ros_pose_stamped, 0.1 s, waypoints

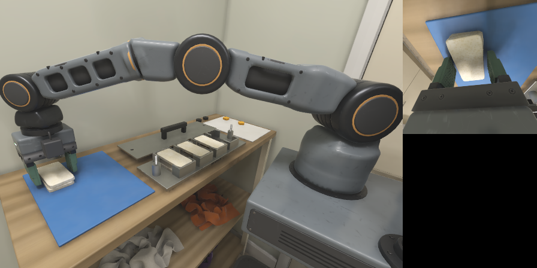R 592 355 887, 0 0 -100, -6 -100 0, 61. Base. Camera 110 482 1164, 49 -78 -38, -83 -56 7
pose: {position: {x: 0.5922, y: 0.3547, z: 0.8873}, orientation: {x: -1.000, y: 0.028, z: -0.001, w: 0.001}}
gripper: {position: 0.0612}
base: {forward: 0.0000, left: 0.0000, turn_left: 0.000}

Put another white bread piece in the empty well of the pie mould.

pose: {position: {x: 0.5921, y: 0.3546, z: 0.8873}, orientation: {x: -1.000, y: 0.024, z: -0.001, w: 0.001}}
gripper: {position: 0.0432}
base: {forward: 0.0000, left: 0.0000, turn_left: -0.001}
